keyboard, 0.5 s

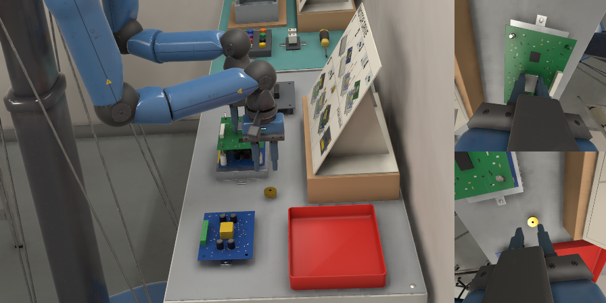R 11 901 1539, 0 100 1, 100 0 -6, 31. L -40 889 1715, 0 100 0, -100 0 6, 23. Base. Camera 987, -4 49 87, 100 9 0

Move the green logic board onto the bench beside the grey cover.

R> a71 r32 w72 L> a7 r36 w62 x23
